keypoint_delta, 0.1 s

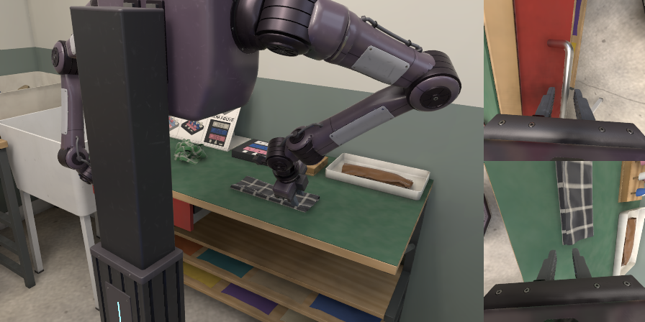R 169 513 990, 32 81 49, 44 -59 68, 27. L -383 667 1222, 33 79 52, -41 62 -67, 32. Base. Camera 1404, 1 38 92, 100 -2 0

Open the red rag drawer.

R500500500500500500500500500 L504508505501497503497502497 B500500500
